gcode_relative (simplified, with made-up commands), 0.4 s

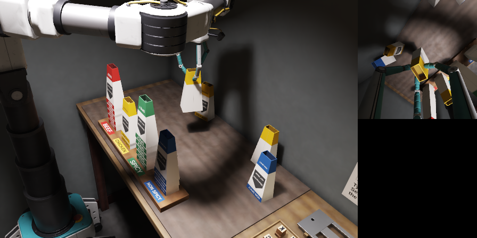R 579 -218 1100, 5 13 -99, -98 -16 -7, 33, tips 0 -21 199, 23 14 200, -18 10 199. Base. Camera -37 -1039 1616, 46 67 -58, 84 -55 3

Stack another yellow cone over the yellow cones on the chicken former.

G91 G1 X-53.6 Y13.3 Z41.1 A-0.5 B0.1 C29.4 S18.2
